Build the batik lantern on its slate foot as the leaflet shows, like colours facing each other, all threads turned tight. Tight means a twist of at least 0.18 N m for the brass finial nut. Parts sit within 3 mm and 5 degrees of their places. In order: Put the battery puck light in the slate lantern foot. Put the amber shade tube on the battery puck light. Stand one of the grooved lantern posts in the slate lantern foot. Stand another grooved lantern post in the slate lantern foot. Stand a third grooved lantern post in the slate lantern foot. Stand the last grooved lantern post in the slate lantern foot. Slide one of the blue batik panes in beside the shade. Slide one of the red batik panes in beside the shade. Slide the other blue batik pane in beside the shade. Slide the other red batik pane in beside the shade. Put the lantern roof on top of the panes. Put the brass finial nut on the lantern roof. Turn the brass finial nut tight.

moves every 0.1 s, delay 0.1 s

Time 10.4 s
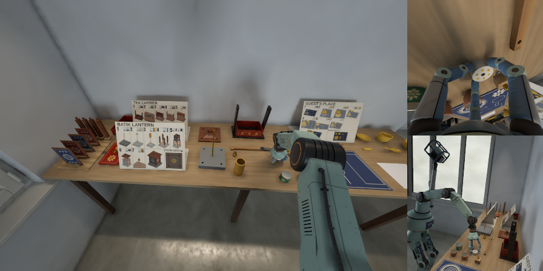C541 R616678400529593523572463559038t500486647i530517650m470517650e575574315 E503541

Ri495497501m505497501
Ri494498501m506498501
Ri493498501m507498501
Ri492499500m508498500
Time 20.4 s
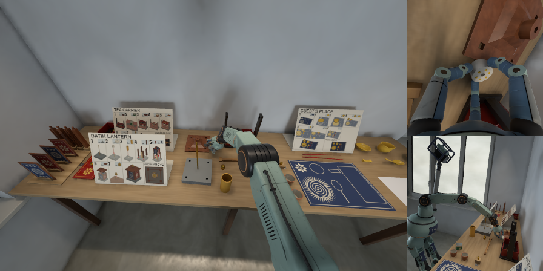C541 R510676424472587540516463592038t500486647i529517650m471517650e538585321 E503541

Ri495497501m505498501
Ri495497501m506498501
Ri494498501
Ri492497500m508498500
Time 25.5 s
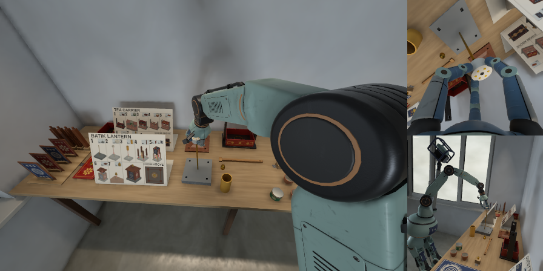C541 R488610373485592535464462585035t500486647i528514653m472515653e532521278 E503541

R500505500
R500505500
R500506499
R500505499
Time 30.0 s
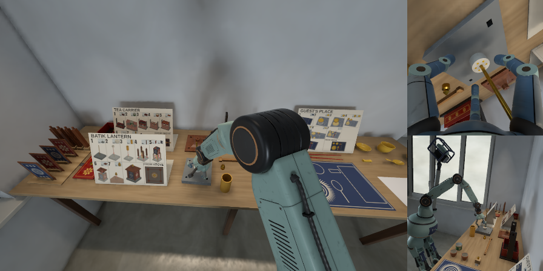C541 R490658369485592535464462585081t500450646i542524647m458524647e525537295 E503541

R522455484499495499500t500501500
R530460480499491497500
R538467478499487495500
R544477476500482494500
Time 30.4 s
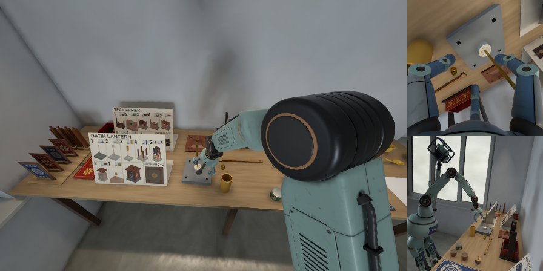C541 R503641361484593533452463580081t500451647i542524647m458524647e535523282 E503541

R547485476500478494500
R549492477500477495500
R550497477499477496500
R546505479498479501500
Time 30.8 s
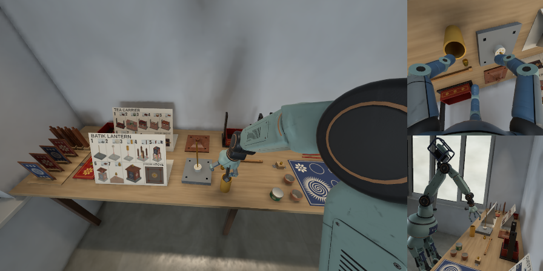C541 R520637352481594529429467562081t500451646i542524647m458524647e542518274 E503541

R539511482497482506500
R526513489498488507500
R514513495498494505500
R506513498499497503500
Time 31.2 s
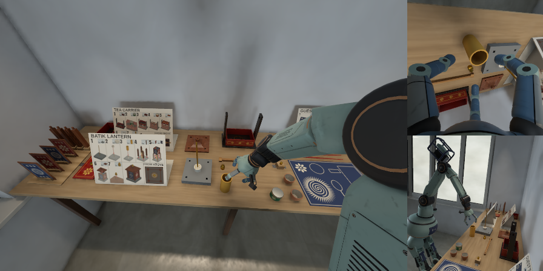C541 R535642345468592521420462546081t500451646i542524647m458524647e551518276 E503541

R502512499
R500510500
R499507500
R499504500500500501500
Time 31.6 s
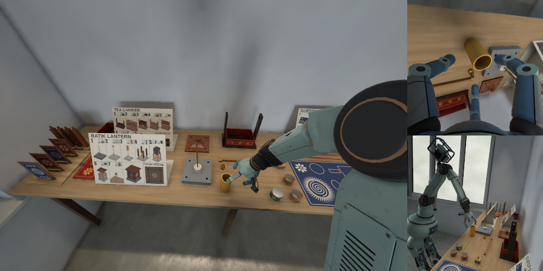C541 R535646345466592520420461545081t500451646i542524647m458524647e552520279 E503541

hold
hold
hold
R499505501499500499500
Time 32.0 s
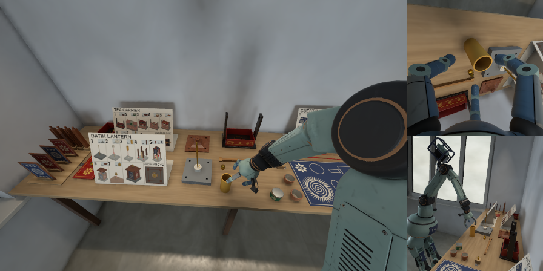C541 R535646345466592520420460545081t500451646i542524647m458524647e552521280 E503541

R497512503
R494520505
R492524505
R492524504
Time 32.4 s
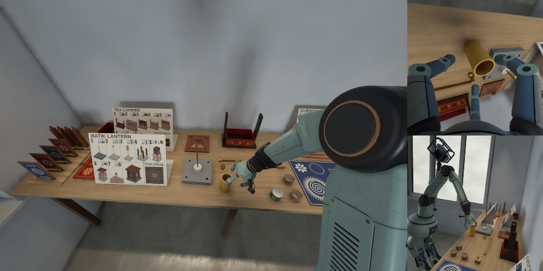C541 R533652346466592519419461545081t500451646i542524647m458524647e552523284 E503541

R492521504
R494514503
R497508502
hold
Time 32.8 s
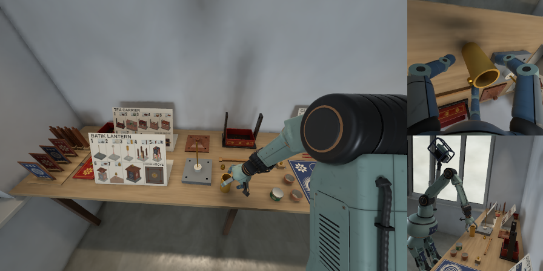C541 R530660348466592519419461545081t500451646i542524647m458524647e551529291 E503541

hold
hold
hold
Rt500517501i489494501m511493501
Rt500515501i493496503m506496503
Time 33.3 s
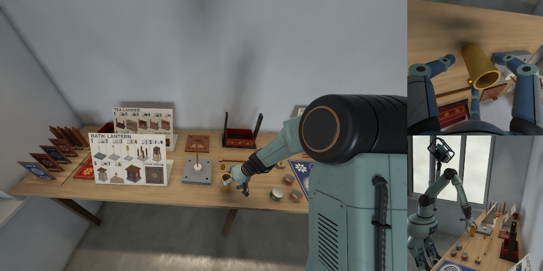C541 R530661348466592519419461545075t500455647i540523647m460523647e551529291 E503541

Rt500516501i493496503m507496503
Rt500516499i493496502m507496502
Ri492496502m508496502
Ri493496502m507496502
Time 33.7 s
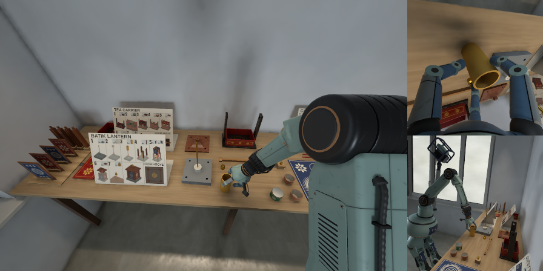C541 R530660348466592519419461545051t500477647i534519651m466519651e551529291 E503541

Ri493497502m508497502
Ri490496501m511496501
Ri489496500m511497499
hold
hold
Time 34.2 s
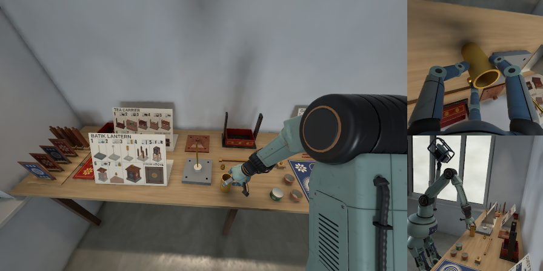C541 R530660348466592519420461545048t500479647i534518654m467518653e551529291 E503541

R500499500
R500494500
R500488500
R500483500
R500483500
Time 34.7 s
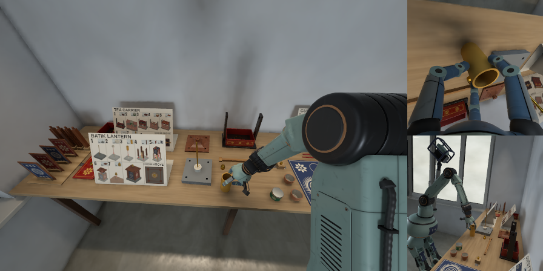C541 R530657348466592519419461545048t500479647i534517654m467517653e551526287 E503541

R500487500
R500492500
hold
R500500500
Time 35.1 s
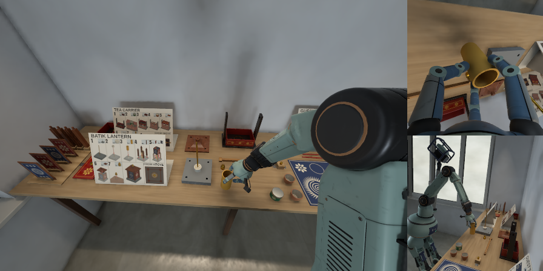C541 R530652348466592519419461545048t500479647i534516654m467517653e550524285 E503541

hold
R500499500
R499490500
R498480501500501499500
R496469503500502498500
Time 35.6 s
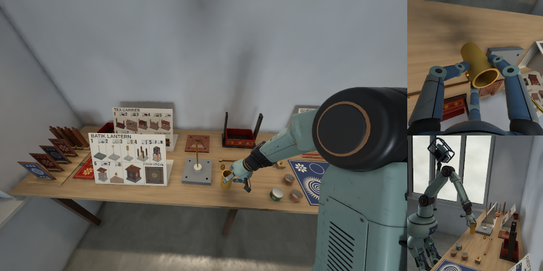C541 R530650348466592519419461545048t500479647i534516654m467517653e550524284 E503541

R492461504501502497500
R486453507502505496500
R480448511502508495500
R475446515501510496500
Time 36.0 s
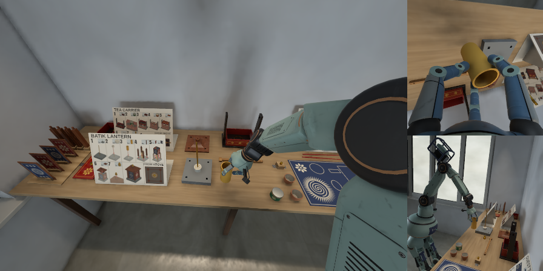C541 R527634350471593522420464548048t500479647i534516654m467517653e548517273 E503541

R472450516500513498500
R469451518500516500500
R467453520500517502500
R465456521499518504500
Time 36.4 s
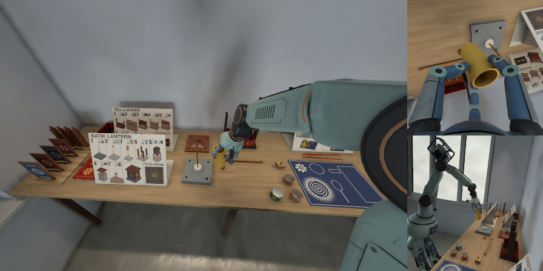C541 R513609358480594528431466564048t500479647i534516654m467517653e543513264 E503541

R464459521499519504500
R462461522500519504500
R462465521500518505500
R469477518500513504500
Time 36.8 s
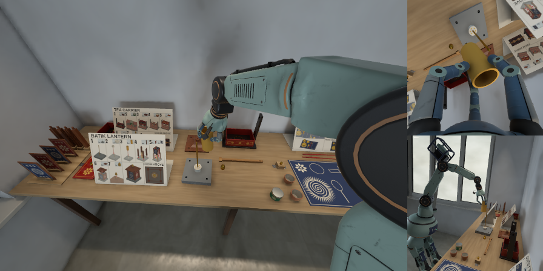C541 R498591367484593532453464581048t500479647i534516654m467517653e537515269 E503541

R478490513500508503500
R487500508500504502500
R493505504501502501500
R497515502
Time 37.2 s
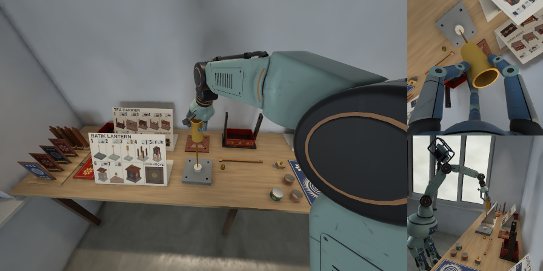C541 R489587372484593533464463586048t500479647i534516654m467517653e534518273 E503541

R498526501
R499542500
R500554500
R501561499
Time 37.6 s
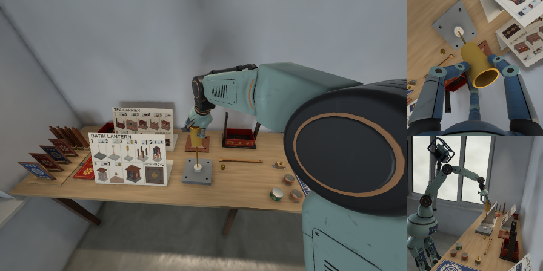C541 R488602372484593534464463586048t500479647i534516654m467517653e532520277 E503541

R501559499
R500554499
R500549499
R501540499
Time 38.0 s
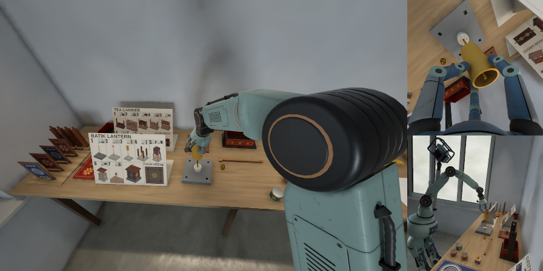C541 R488626372484593534464463586048t500479647i534516654m467517653e530526284 E503541

R501531500
R500522500
R500515499
R500507499
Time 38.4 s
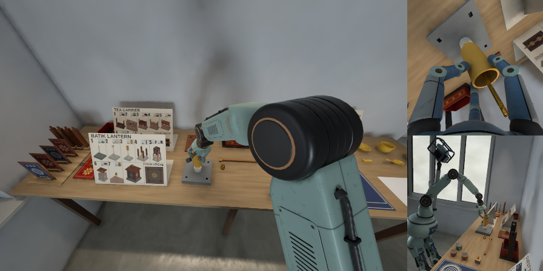C541 R488639372484593534464463586048t500479647i534516654m467517653e528530288 E503541

hold
hold
R500500500
hold
R500502500
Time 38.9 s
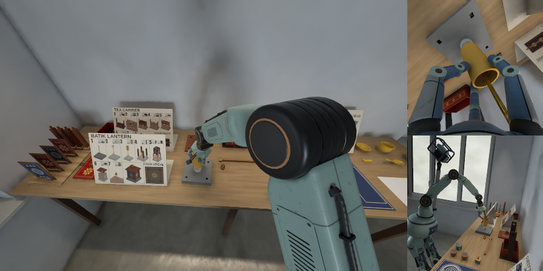C541 R488640372484593534464462585048t500479647i534516654m467517653e528530289 E503541

R500505500
R500506501500501501500
R500505501
R500505500
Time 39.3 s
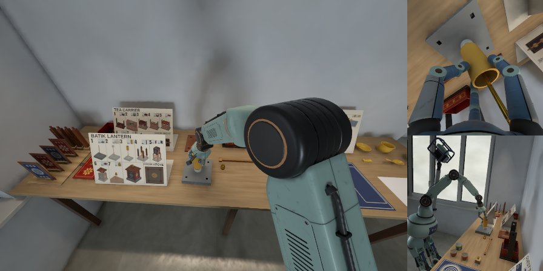C541 R488642372483593534465462586048t500479647i534516654m467517653e528531290 E503541

R500505500
R500505500
R500505500
R500506500
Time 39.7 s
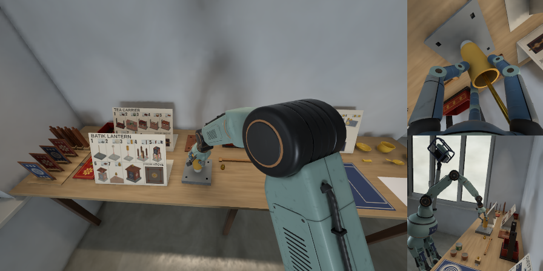C541 R488644372483593534465462586048t500479647i534516654m467517653e527532290 E503541

R500505500
R500505500
R500505500
R500505500
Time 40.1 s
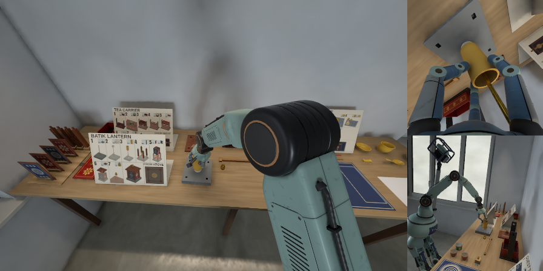C541 R488646372483593534465462586048t500479647i534516654m467517653e527533291 E503541

R500505500
R500506500
R500506500
R500505500
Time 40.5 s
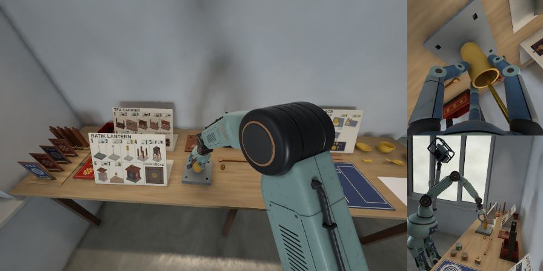C541 R488649373483593534465462586048t500479647i534516654m467517653e526534293 E503541

R500505500
R500505500
R500505500
hold
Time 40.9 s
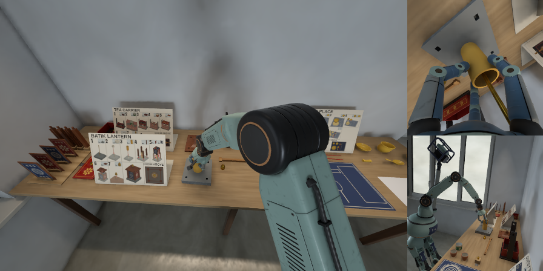C541 R488651373483593534465462586048t500479647i534516654m467517653e526535294 E503541

R500500500
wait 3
R500500500
hold
Rt500495500i500501500m499501500
Rt500491500i506505498m494505498
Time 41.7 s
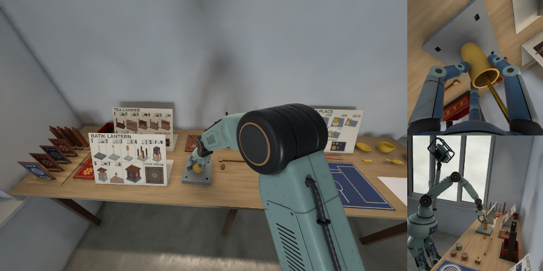C541 R488651373483592534465462586048t500479647i534516654m467517653e526535294 E503541

Ri506506498
Ri506506497m494505497
Ri506505497m494504497
Ri506504497m494504497
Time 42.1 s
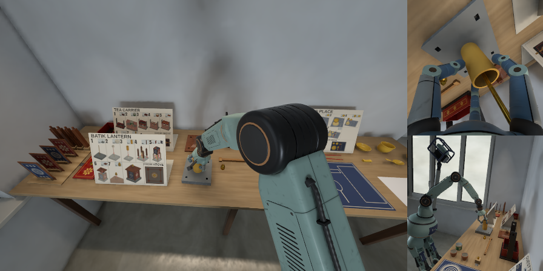C541 R488652373483593534465462586064t500470647i540522651m461522651e526535294 E503541

Ri504503497m496503497
Ri501501497
hold
Rm500500499
hold
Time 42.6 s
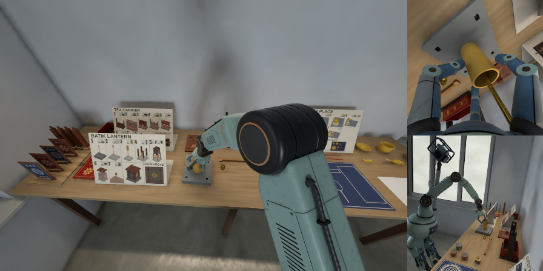C541 R488652373483593534465462586070t500470647i543525647m457525647e526535294 E503541

hold
R502490496i493496500m507496500
R503480492i490494500m510494500
R505469490i490494500m510494500
R506462490500499500500i489494500m511494500
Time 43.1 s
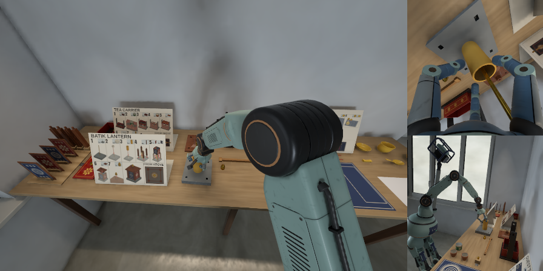C541 R489646370483592534465462586060t500470647i536521647m464521647e527532291 E503541

R507451492500497499500t500502499i497498499m503498499
R508443496499494497500t500511497i487493496m512493496
R510441502499488494500t500502500i496498499m504498499
R511445508499481491500t500507498i487493496m513493497
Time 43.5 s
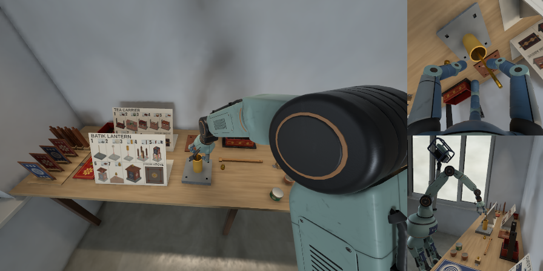C541 R493621368484593533455464582037t500477645i524514645m475514645e533521278 E503541

R511453512501474488500t500493502i501501502m499501502
R511461515503470487500
R511467517504468487500i505503502
R511472517505469487500t500498500
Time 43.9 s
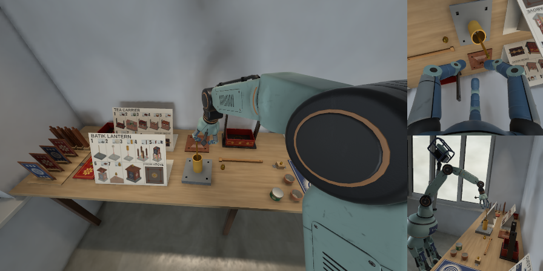C541 R498603374488595530420473553042t500470647i525515646m475515646e535520277 E503541

R510479516506474489500
R508485514506481493500
R505493509503489496500
R502498504502495498500
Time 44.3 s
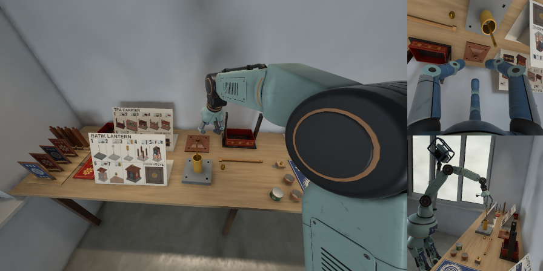C541 R502596379489594534406480526043t500470646i526515646m474515646e536520278 E503541

R500502502
R500502501
R500502501500500500500
R500503501
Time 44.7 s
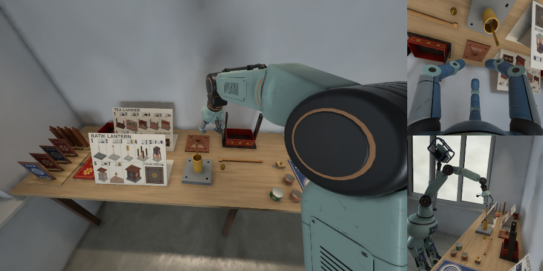C541 R502596380490593534405481523043t500470646i526515646m474515646e536521278 E503541

hold
hold
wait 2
B501502500
B501504501
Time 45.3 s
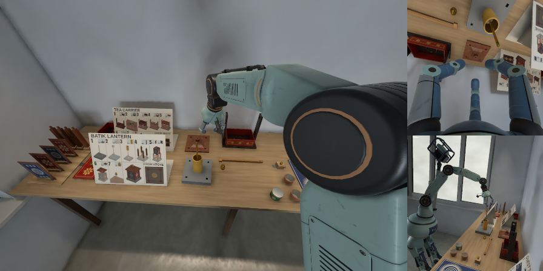C541 R502597380490593534405481523043t500470646i526515646m474515646e536521279 E503541

B502506501
B503508501
B504510501
B504512502
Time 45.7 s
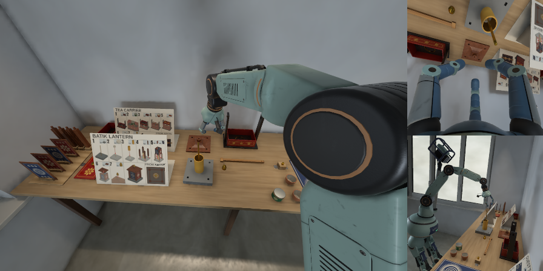C541 R502597380490593534405481523043t500470646i526515646m474515646e536521279 E503541

B505514502
B506516502
B507518502
B507519503
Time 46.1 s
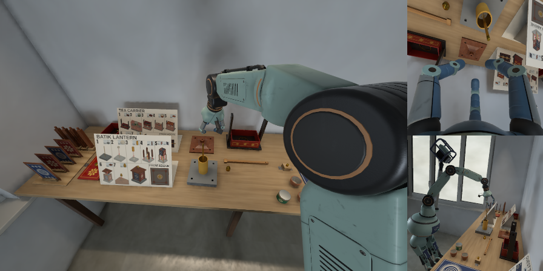C541 R502597380490593534405481523043t500470646i526515646m474515646e535521279 E503541

B508521503
B508523503
B509525503
B509526503
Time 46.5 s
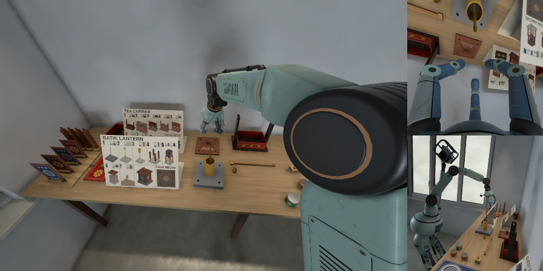C541 R502597380489593534405481523043t500470646i526515646m474515646e534521279 E503541

B510528504
B511529504
R500500500 B511531504
B511532504
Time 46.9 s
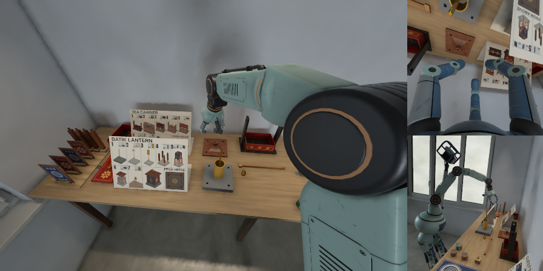C541 R502597380489593534405481523043t500470646i526515646m474515646e536521279 E503541

B512533505
B513534505
B513535505
B513536505
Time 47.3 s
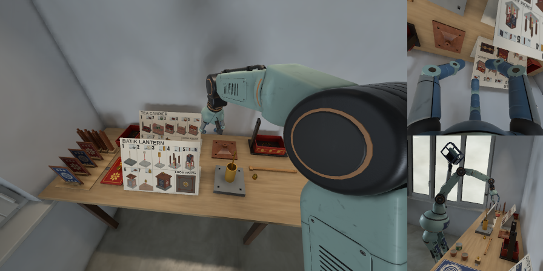C541 R502597380490593534405481523043t500470646i526515646m474515646e534521279 E503541

B514537505
B514539505
B514539505
B514540505
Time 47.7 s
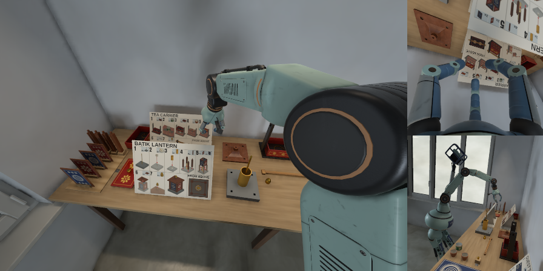C541 R502597380490593534405481523043t500470646i526515646m474515646e536521279 E503541

B514540505
B514540505
B515540506
B515540506
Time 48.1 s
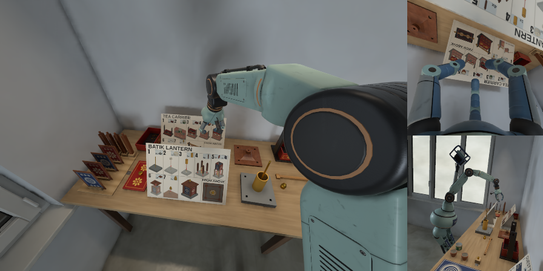C541 R502597380490593534405481523043t500470646i526515646m474515646e536521279 E503541

B515541506
B515542505
B515541505
B515541505
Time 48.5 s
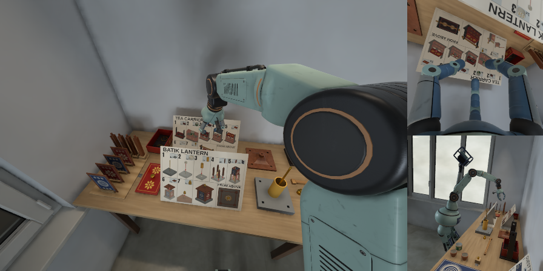C541 R502597380490593534405481523043t500470646i526515646m474515646e536521279 E503541

B515541506
B515541506
B514540506
B514539505
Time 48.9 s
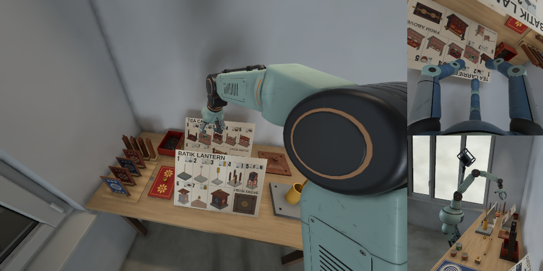C541 R502597380490593534405481523043t500470646i526515646m474515646e534521279 E503541

B514538505
B514538505
B513536505
B513536505
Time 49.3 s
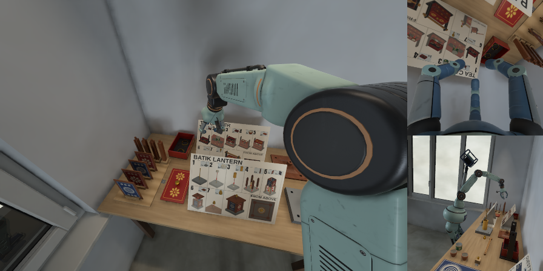C541 R502597380490593534405481523043t500470646i526515646m474515646e536521279 E503541

B512535504
B512534504
B512532504
B511530504
